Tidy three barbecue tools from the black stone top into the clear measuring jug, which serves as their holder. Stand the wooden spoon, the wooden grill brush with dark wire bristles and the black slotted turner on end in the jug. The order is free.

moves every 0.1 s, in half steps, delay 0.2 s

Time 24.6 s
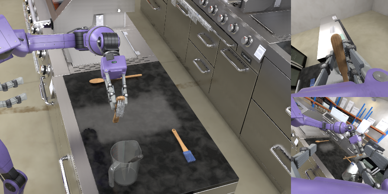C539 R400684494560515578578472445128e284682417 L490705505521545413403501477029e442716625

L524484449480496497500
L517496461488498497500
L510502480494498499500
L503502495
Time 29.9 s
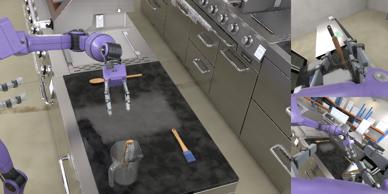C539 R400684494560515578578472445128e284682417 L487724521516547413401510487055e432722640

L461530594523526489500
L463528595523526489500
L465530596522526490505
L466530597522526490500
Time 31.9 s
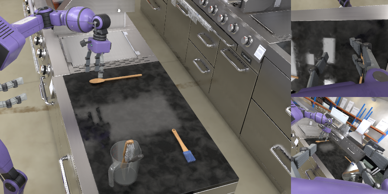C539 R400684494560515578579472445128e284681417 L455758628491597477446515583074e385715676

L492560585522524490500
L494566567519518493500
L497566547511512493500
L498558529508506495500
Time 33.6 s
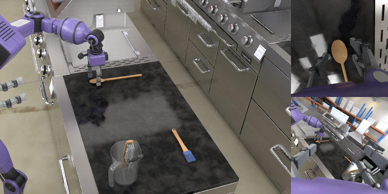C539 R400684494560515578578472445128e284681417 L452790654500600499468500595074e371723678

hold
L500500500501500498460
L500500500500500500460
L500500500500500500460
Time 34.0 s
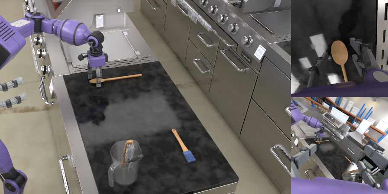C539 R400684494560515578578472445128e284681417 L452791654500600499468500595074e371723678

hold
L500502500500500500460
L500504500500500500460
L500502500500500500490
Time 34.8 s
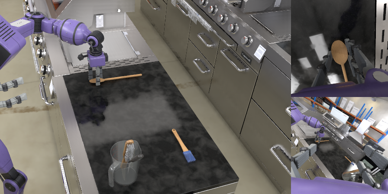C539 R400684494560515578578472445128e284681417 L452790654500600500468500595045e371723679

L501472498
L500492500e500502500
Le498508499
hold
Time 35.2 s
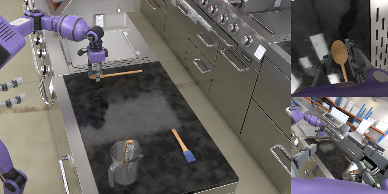C539 R400684494560515578578472445128e284681417 L452783654500600500469500595045e371720679

hold
hold
hold
hold
Le498520496
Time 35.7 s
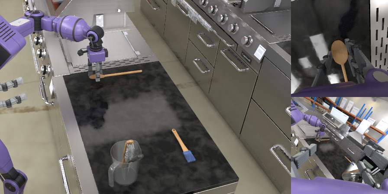C539 R400684494560515578578472445128e284681417 L452783654500600500468500595045e371721679

Le498538492
Le497546489
L501482491
L505454477e515480502
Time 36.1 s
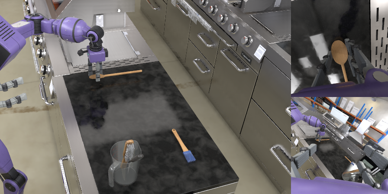C539 R400684494560515578578472445128e284681417 L452783654500600500468500595045e371725678

L508434456496496502500e528442508
L509430433491492506500e543438503
L507434417488490509500e549468493
L506438410484486511500e554494484
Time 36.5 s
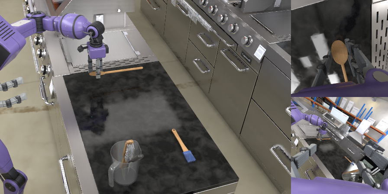C539 R400684494560515578578471445128e284681417 L453773647499600498466502594045e374722678

L506442407481484512500e555490483
L507444405480484513500
L507446405480484513500
L509446405479484511500
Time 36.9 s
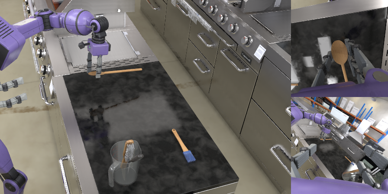C539 R400684494560515578578472445128e284681417 L455759627492599486456509589045e386717676

L509446405479484511500
L509446405478484512500
L510446403479484511500
L513448402481484512500
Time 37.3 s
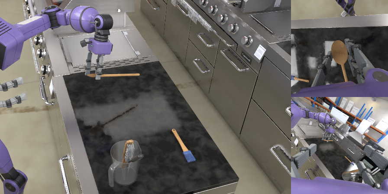C539 R400684494560515578578472445128e284682417 L456747606485595471444516581045e397710671

L513448402481482512500
L515446403479482511500
L513450410480484509500
L513456421483486508500
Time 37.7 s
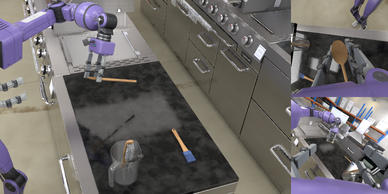C539 R400684494560515578578472445128e284682417 L459736585481588457433521571045e407700666

L515460427483486508500e528486477
L516456421482486510500e545538473
L519454413482486510500
L520452407482484510500
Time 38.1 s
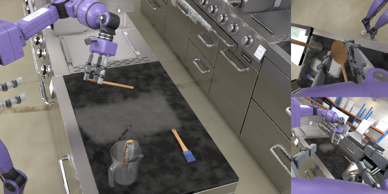C539 R400684494560515578578471445128e284681417 L462726567480581444424523561045e413690660

L519448404479484511500
L519448404479484511500
L521450405481482512500
L523450406482482510500
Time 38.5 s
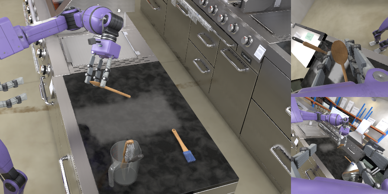C539 R400684494560515578578472445128e284681417 L466715547480571432416524549045e426701650

L523450406480484509500
L524452404479484511500
L524454404481482512500
L526454405481482512500
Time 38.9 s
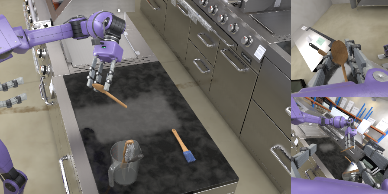C539 R400684494560515578578471445128e284681417 L471704525484559421409522535045e436705637

L528454405479482511500
L528458405479482511500
L528462405479480511500
L528470409482482510500
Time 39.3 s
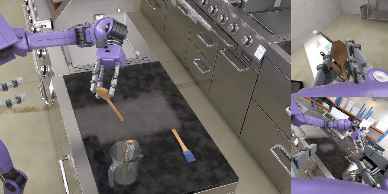C539 R400684494560515578578471445128e284681417 L476694504489546412404517521045e444707623

L523480418485486509500
L518492433490490505500
L514502450493492503500
L508504472
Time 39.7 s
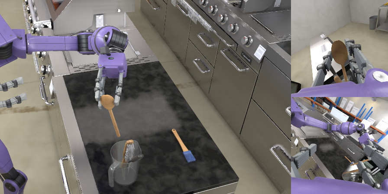C539 R400684494560515578578472445128e284681417 L481688484495535406401511509045e449708608

hold
L503502502
hold
hold
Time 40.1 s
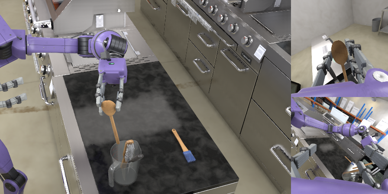C539 R400684494560515578578472445128e284681417 L482688479498533406401510506045e450709603

hold
hold
L502502501
hold
hold
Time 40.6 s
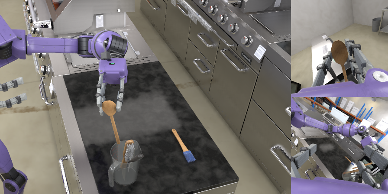C539 R400684494560515578578472445128e284681417 L483688479498533406401510506045e450709603

hold
L497522501
L496546502
L498562503
L501566503500502500500
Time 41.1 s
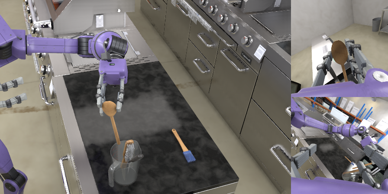C539 R400684494560515578578471445128e284681417 L483690479498533406401510506045e450710603

L499568502
L499568502
L500568500503500499500
L500564500
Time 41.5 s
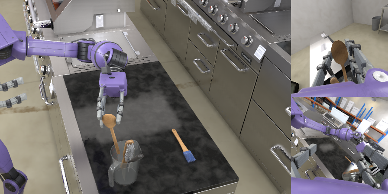C539 R400684494560515578578472445128e284681417 L483705480497533406401510506045e448718606

L500556500503500499500
L502548501
L502540501503498499500
L500534500
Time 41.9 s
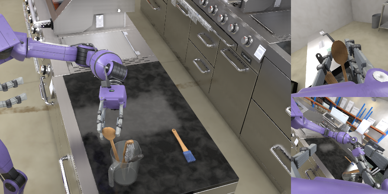C539 R400684494560515578578472445128e284681417 L482719480497534406401510507045e446725608

L498526499
L498520499
L500510500
hold
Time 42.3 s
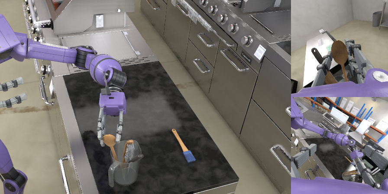C539 R400684494560515578578472445128e284681417 L483726480498535406401511506045e445728609

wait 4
L498498499
hold
hold
hold
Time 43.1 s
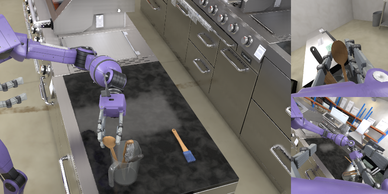C539 R400684494560515578578472445128e284681417 L482728480498535406401511506045e445729609

L500500500500500500523
hold
hold
hold
hold
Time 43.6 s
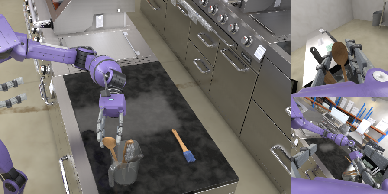C539 R400684494560515578578472445128e284681417 L482727480498535407401511506062e445729609

hold
L499494509
L499482528
L501462548500500500503
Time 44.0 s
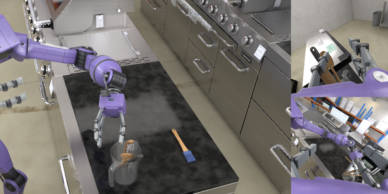C539 R400684494560515578578472445128e284681417 L482727480498535407401511506068e445729609

L502446562
L501434567500502500532
L503426568
L503422563
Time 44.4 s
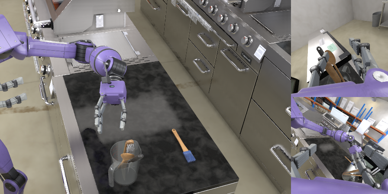C539 R400684494560515578578471445128e284682417 L482718491498535406401511506073e444725616

L502422558
L501426548
L500436538
L501458524
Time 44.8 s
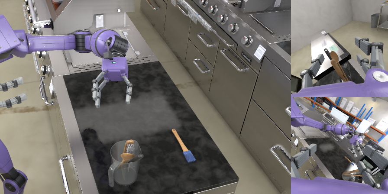C539 R400684494560515578578472445128e284681417 L483701505498535406401511506100e442716625

L501480510500500500500
hold
hold
hold
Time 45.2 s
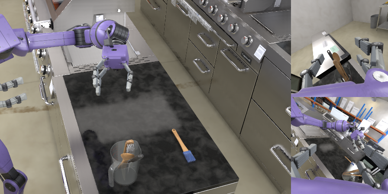C539 R400684494560515578578472445128e284681417 L483693509498536407401511506100e441711628

hold
hold
hold
hold
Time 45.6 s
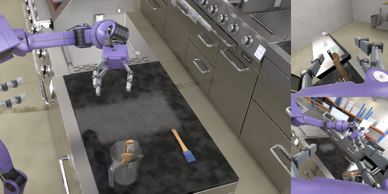C539 R400684494560515578578472445128e284681417 L483693509498535407401511506100e441711628

hold
hold
hold
hold
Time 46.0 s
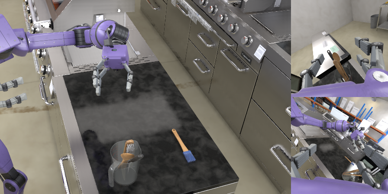C539 R400684494560515578578472445128e284681417 L483693509498535407401511506100e441711628

done
